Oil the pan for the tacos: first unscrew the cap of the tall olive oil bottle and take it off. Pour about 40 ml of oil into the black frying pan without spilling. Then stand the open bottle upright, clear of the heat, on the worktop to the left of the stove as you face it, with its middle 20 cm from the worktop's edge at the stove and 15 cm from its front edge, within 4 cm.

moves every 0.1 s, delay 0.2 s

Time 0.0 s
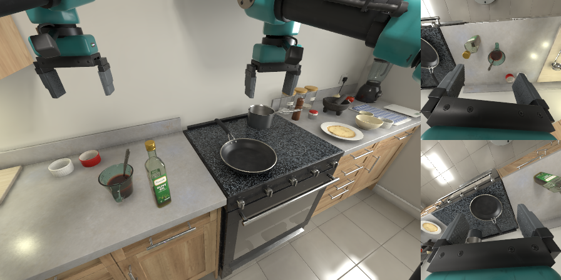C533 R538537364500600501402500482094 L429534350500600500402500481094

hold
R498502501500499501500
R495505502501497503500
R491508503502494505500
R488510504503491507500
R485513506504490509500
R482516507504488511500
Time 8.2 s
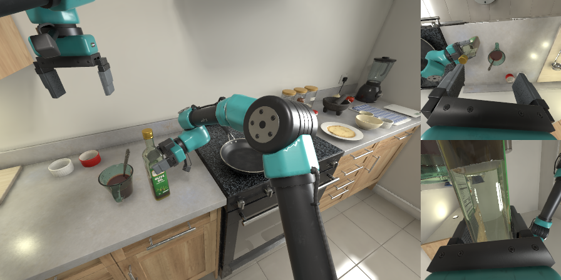C533 R449601368421526444557500418062 L429534350500600500401500487092

R519499508500510500500 L500500500500543500500
R524499515500512500500 L500500500500546500500
R528499519500514500500 L500500500500548500500
R529500522500516500500 L500500500500547500500
R529499524500517500500 L500500500500548500500
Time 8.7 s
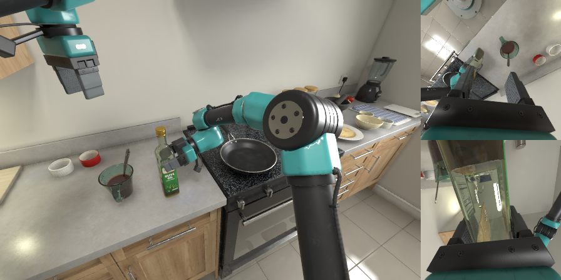C533 R460601374412526461540500408062 L429534350500600499421501561062

R529499525500517500500 L500500500500548500500
R528500523500516500500 L501500500500547500500
R526500521500515500500 L500500500500547500500
R522500518499513500500 L500500500500548500500
R516499513499509500500 L500499499501547500500
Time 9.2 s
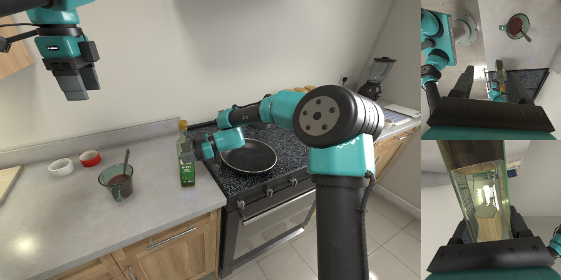C533 R476602387404526491510500400062 L429534350501600499501501600062

R512499510500507500500 L500499500501548500500
R506499505 L500500500500548500500
L500501500500547500500
L500500500500537500500
L501500500500527500500
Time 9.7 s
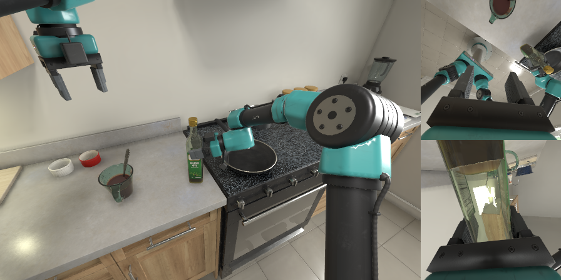C533 R481602392403526500499500400062 L429534350501600499573500568062

L506503504500516500500
L511505508500508500500
R501499500500501500500 L518508514500506500500
L523510517500507500500
L530514522500509500500
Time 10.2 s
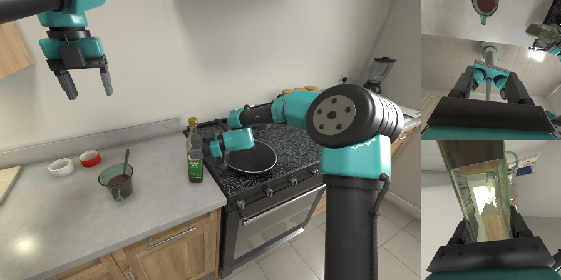C533 R481602392403526501499500400062 L432535352500600499593500536062

L533515525500511500500
L536516526500512500500
L536517526501511500500
L537517527501511500500
L536516526500512500500
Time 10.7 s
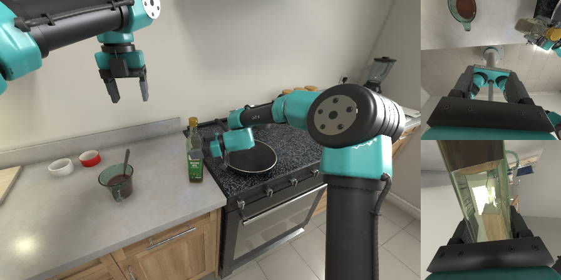C533 R481602392403526501499500400062 L450543365500600499599500517062

L536516526500512500500
L536516526501511500500
L536517527501511500500
L535516526500511500500
L531514522500510500500
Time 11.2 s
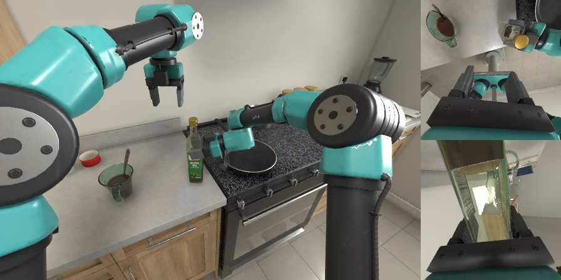C533 R481601392403526501499500400062 L472553382500600500600500493062

L526512518500509499500
L519509514500506499500
L514507511500504500500
L507503505
L502501501500501500500
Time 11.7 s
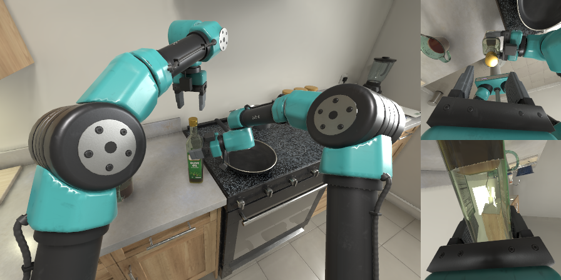C533 R481602392403526501499500400062 L484559391500600499598500479062

hold
hold
L499504501501500500490
L498510502
L497515503
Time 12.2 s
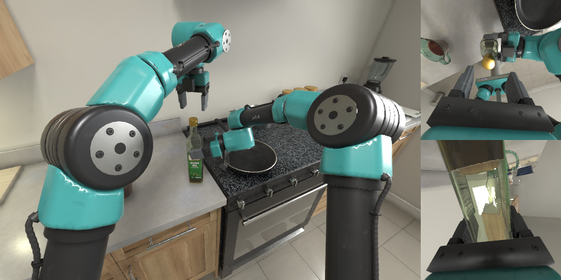C533 R481602392403526501499500400062 L485560392500600500597500477061

L497518503
L498518502
L499517501
L500513501
L500509500
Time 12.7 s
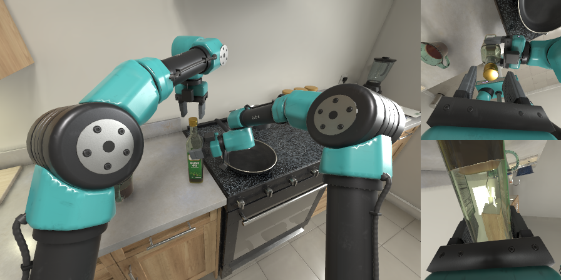C533 R481602392403526501499500400062 L484569393500600500597500477052

L500504500
L500501500
L500500500500500500460
L500500500500500500460
L500500500500500500460
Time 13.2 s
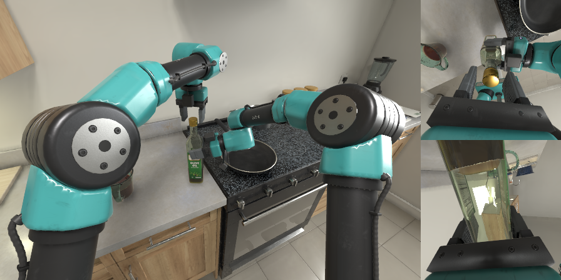C533 R481602392403526501499500400062 L484572393500600500597500477052

L500500500500500500460
L500500500500500500466
R500499500
hold
hold
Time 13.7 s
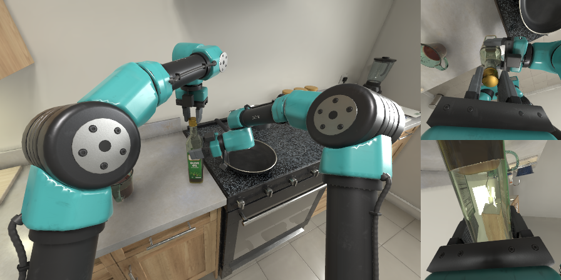C533 R481602392403526501499500400062 L484572393500600500597500477031

L500500500500488500500
L500500500500475500500
L500500500500463500500
L500500500500453499500
L501500500500449499500
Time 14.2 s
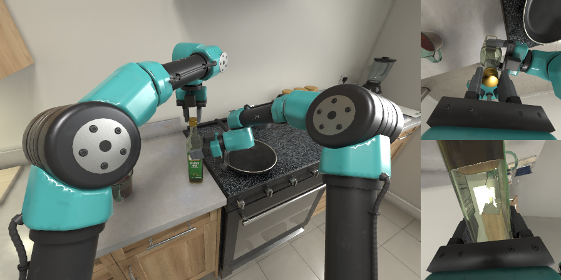C533 R481602392403526500500500400062 L484572393499600500599501510031

L501500500500449499500
L502500500500448499500
L502500500501449498500
L502500500501449498500
L502500501502448498500
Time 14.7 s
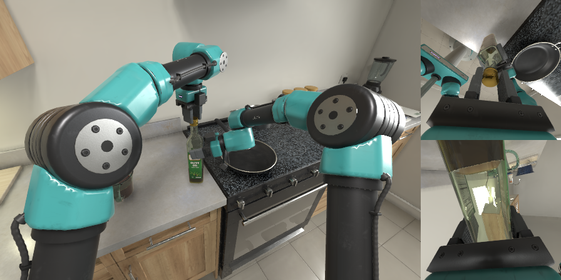C533 R482602392403525501499500400062 L483572393499600499548502588031

L502500502502448499500
L502500502502449499500
L501500502502448499500
L501500502502449500500
L501500502502449500500
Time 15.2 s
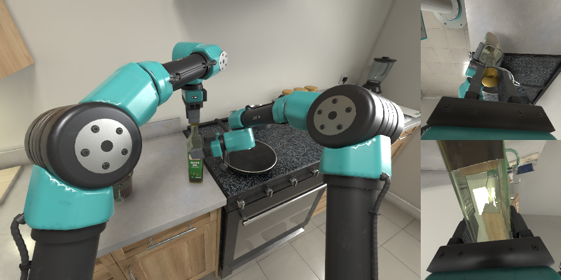C533 R482601392403524501498498400062 L484572392500600498453502588031

L501500502502450500500
L500500502502449500500
L500500503502449500500
L500500503502449500500
L500500503502448500500
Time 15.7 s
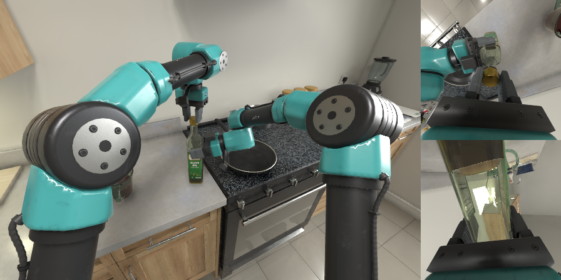C533 R482602392403525501498496400062 L484572392500600499401500511031

L500500502501448500500
L500499502501448499500
L500499502502448499500
L500499502502448499500
L500500503502449499500
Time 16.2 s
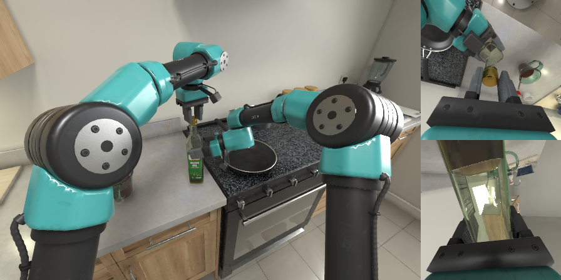C533 R481602392404527501498497400062 L484571392499600499435498424031

L499500503502449499500
L499500502502449499500
L499500501502448500500
L499500501501448500500
L499500501501457500500
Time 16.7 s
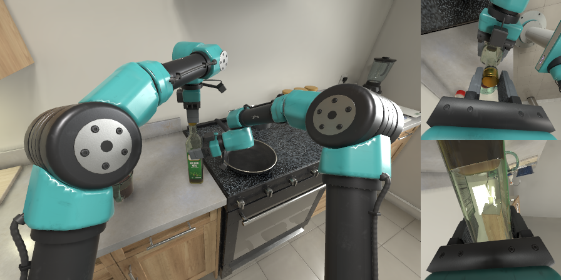C533 R481602392404527501499499400062 L484571393500600499518499402031

L499500501500467500500
L500499501500480500500
L500497501500492500500
L499496500
L499496500
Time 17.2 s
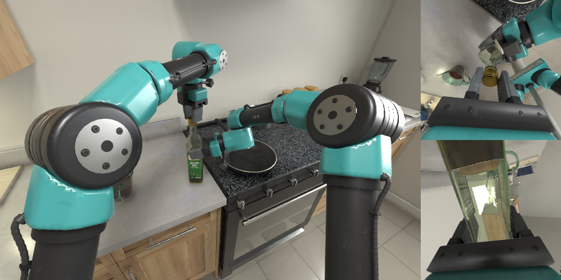C533 R481602392404526501499499400062 L484571393500600499572499430031

hold
L500499500
hold
hold
L500494500
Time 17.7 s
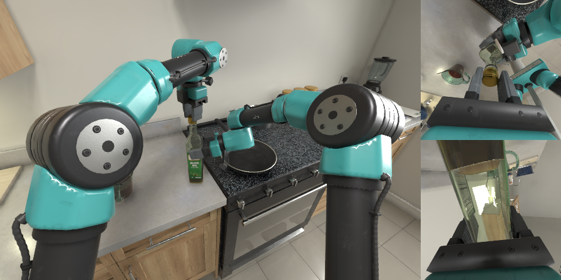C533 R481602392404526501499500400062 L484570393500600499572499431031

L499488500
L497485498
L493486496500501500500
L487490491501503500500
R501499500 L479498487500504501500
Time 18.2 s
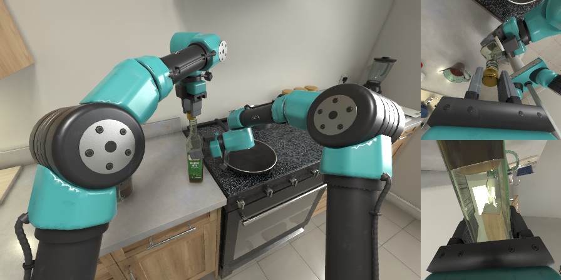C533 R481602392403526501499500400062 L482564392500600500571500430031

R505497501498500501500 L472507482500505500500
R510496502495501501500 L466516479500506500500
R514494502492502501500 L462520477500506500500
R519492503490502501500 L460524476500507500500
R525490505487503502500 L460524475500507500500
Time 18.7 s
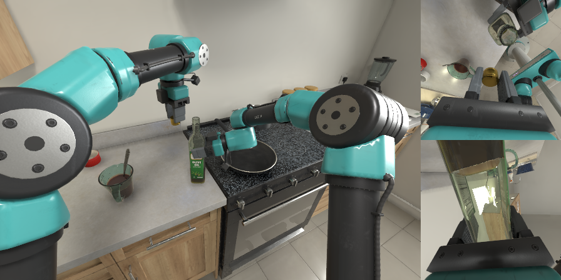C533 R485600392403525501497493400062 L467569382500600500564500423031

R528490506485504502500 L461523476500507500500
R530489506484504502500 L461523476500507500500
R532489506484503503500 L460524475499507500500
R532491506484503503500 L461524476499507501500
R532494507483504503500 L461524476500507501500
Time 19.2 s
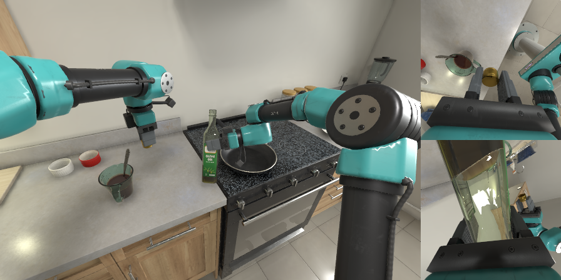C533 R499595395402522500492467406062 L447581369500600500554500416031

R532496506483504503500 L461523476500507500500
R533498506483504502500 L460524476500507500500
R532500507483504502500 L461524476500506500500
R532502507483504503500 L462524476500506500500
R530504506483504503500 L462524476500507501500
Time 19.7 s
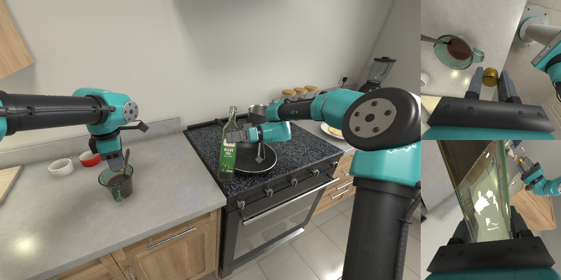C533 R519593399402517501488436424062 L423596354500600500541500409031

R528505505483504503500 L461526476500507501500
R523508503483503503500 L464529478500507500500
R519511501483502503500 L467533479500507500500
R512513499485501503500 L471536481500507501500
R507516498486501503500 L473540483500508501500
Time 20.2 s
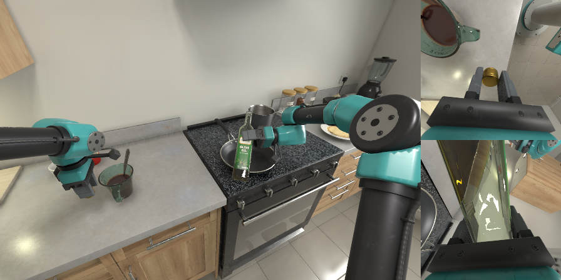C533 R533597401401513502488416447062 L405610343501600500530500405031

R503518496486501503500 L474543483500508501500
R500518495486500504500 L476542483500507500500
R499516495487500504500 L479540485500506500500
R499514496489500503500 L482538488500506501500
R499512497490500502500 L486533491500505501500
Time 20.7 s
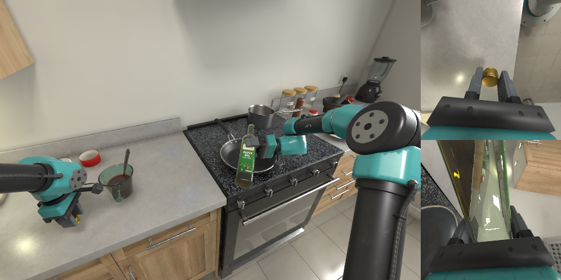C533 R535607399400507501493404472062 L389635332500600500515500401031

R499510498491500502500 L490528494500503500500
R500507498492500502500 L495522497
R500507499493500502500 L498517498
R500505499494500502500 L499512499
R500504499495499501500 L500508500500500500529
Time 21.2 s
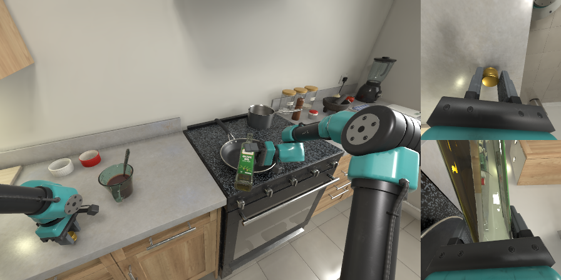C533 R535613397400504500496401487062 L385649329500600500510500401031

R500502499496499501500 L500504500
R499501500497500501500
hold
R500500500 L500499500
L500494500
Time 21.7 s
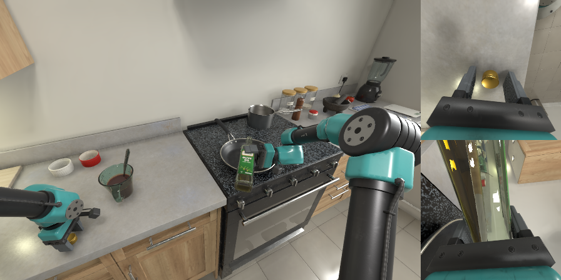C533 R535614397400502499498400492062 L385651329500600500510500401060

L500488500
L500482500
L500477500
L498471498
L495467497
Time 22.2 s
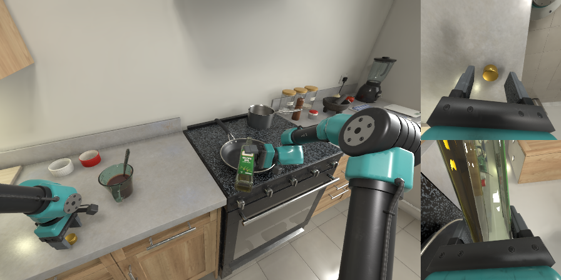C533 R535615397400502499498400492062 L385644329500600500510500401060

L491465496
L489466494
L487470493
L487476494
L488482495
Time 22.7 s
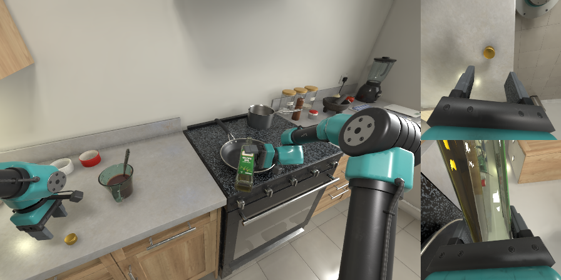C533 R535615397400502499498400492062 L380626327500600500510500401060

L491487496
L495494498
L498498499
hold
hold
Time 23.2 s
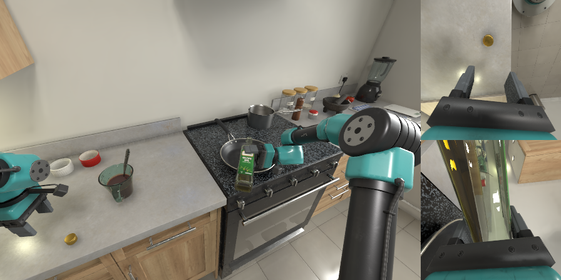C533 R535615397400502499498400492062 L376620325500600500510500401060

hold
hold
hold
hold
hold
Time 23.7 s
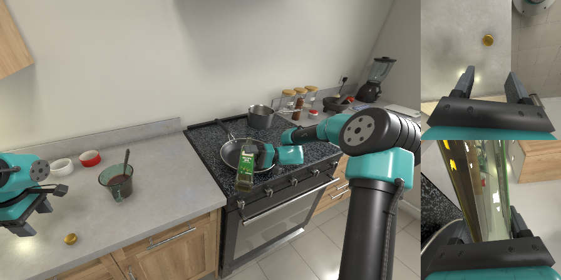C533 R535615397400502499498400492062 L376620325500600500510500401060

R500498500498500501500
R500497500
R500497500497500501500
R500496500496500501500
R500495500496500501500
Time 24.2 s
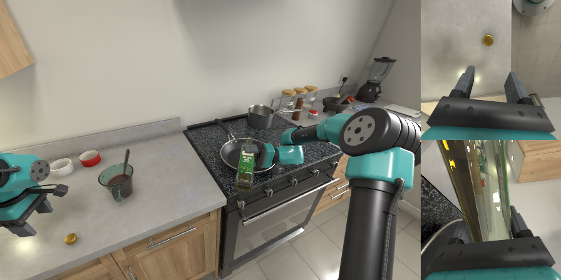C533 R535614397400501499499400494062 L376620325500600500510500401060

R500494500496500501500
R500494500495500501500
R500494500495500502500
R500495500496500502500
R500496500496500501500
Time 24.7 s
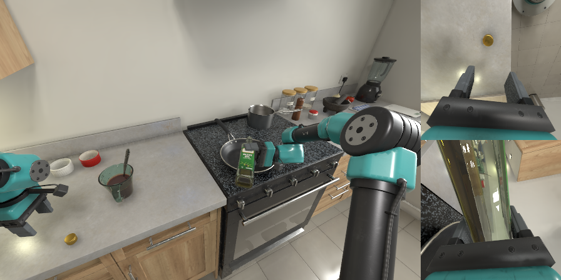C533 R535611397400499499500400502062 L376620325500600500510500401060

R500497500
R500497500498500501500
hold
hold
hold
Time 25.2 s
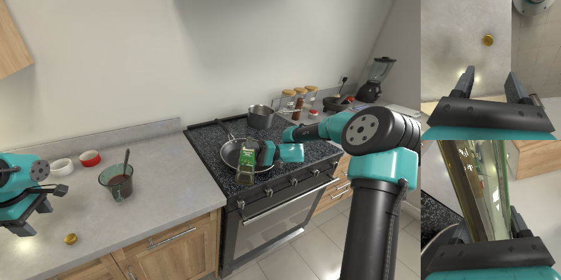C533 R535610397400498499502400505062 L376620325500600500510500401060

R500500500499500500500
hold
hold
hold
hold
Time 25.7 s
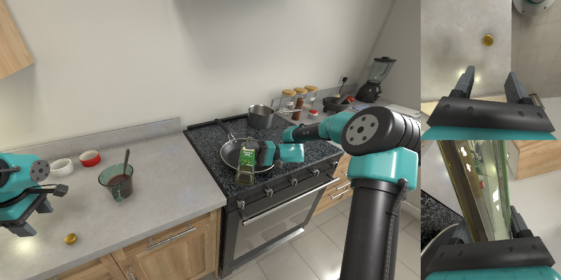C533 R535610397400499499501400506062 L376620325500600500510500401060

hold
hold
hold
hold
hold
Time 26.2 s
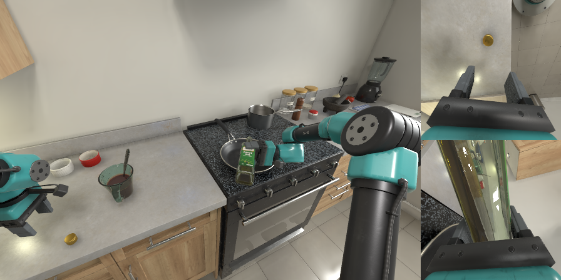C533 R535610397400499499501400506062 L376620325500600500510500401060

hold
hold
hold
hold
hold
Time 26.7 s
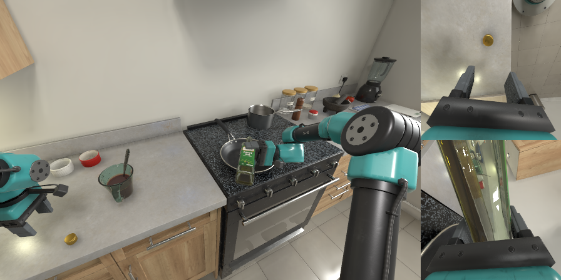C533 R535610397400499499501400506062 L376620325500600500510500401060

hold
hold
hold
hold
hold
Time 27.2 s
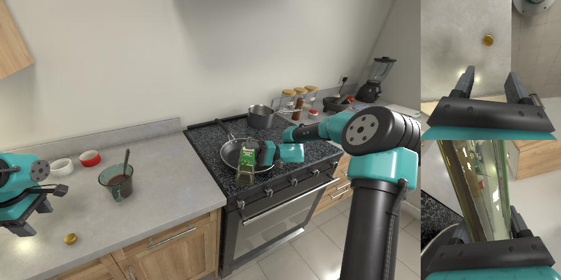C533 R535610397400499499501400506062 L376620325500600500510500401060

R500498500502500500500
R500498500505500499500
R500498501508500498500
R500498501511500497500
R500495502513500496500
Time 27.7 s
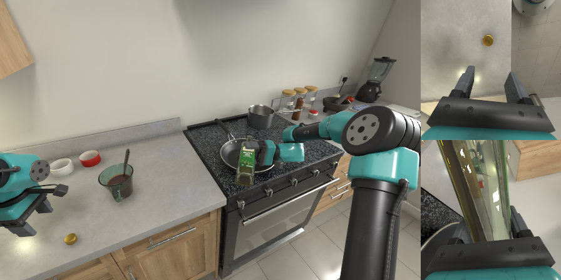C533 R535610397400500499500400498062 L376620325500600500510500401060

R501492503515500496500
R501487504516500496500
R501483504515500496500
R499479505515500497500
R496478505516500497500
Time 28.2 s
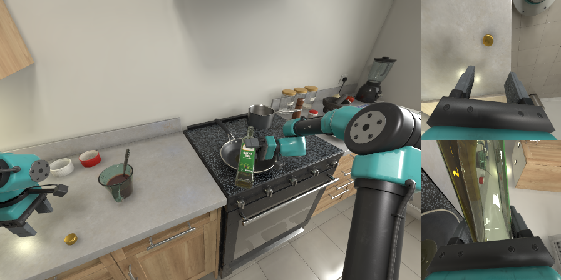C533 R535605399400509500491406468062 L376620325500600500510500401060

R488480503516500496500
R480484501515500496500
R470488497515500497500
R463492495515499497500
R458494493516499497500
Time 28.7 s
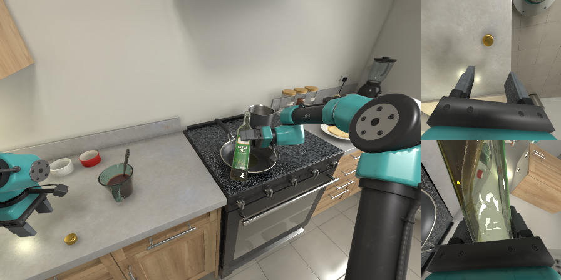C533 R529596401401515504485420442062 L376620325500600500510500401060

R455496492516499496500
R454497492515499496500
R454498492515498497500
R453500492515498497500
R454503492514499496500
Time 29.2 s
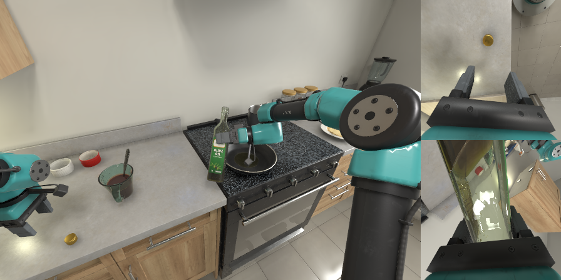C533 R504594397402520508482444419062 L376620325500600500510500401060

R452505492515499496500
R452507491515499497500
R452509492514499497500
R451511492513499497500
R454512492513499497500
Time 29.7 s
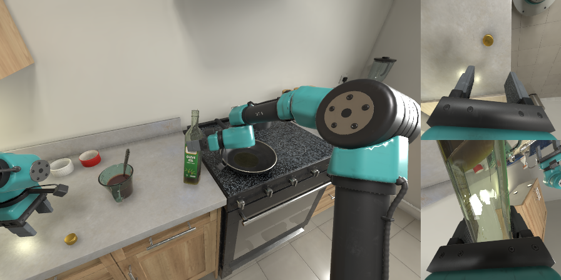C533 R475597392404524513481475405062 L376620325500600500510500401060

R459514492512499497500
R466516494509499498500
R474517496507500498500
R484518497505500499500
R492517498
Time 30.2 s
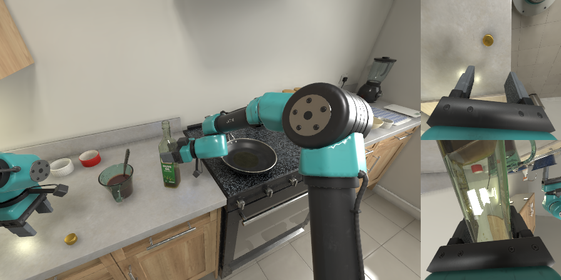C533 R454605389405526517481497402062 L376620325500600500510500401060

R498515500500500500500
R500510500
R501507500
R500504500
R500502500
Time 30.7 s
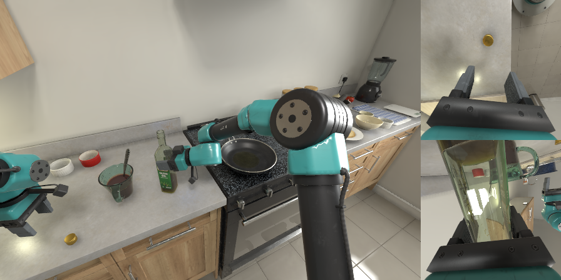C533 R452612388405525518482499402062 L376620325500600500510500401060

hold
hold
hold
hold
hold
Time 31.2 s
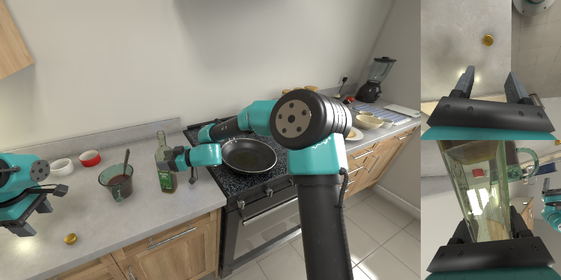C533 R452612388405525518482499402062 L376620325500600500510500401060

hold
R500503500501500499532
hold
hold
hold
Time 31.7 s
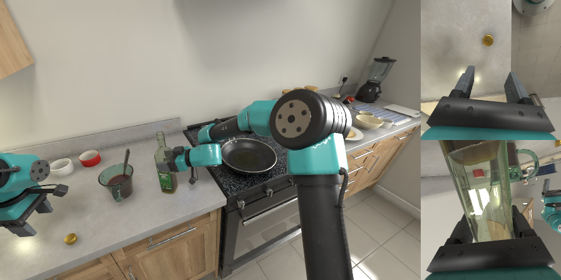C533 R452613388405526518482500402072 L376620325500600500510500401060

hold
hold
hold
R505498499
R511495498
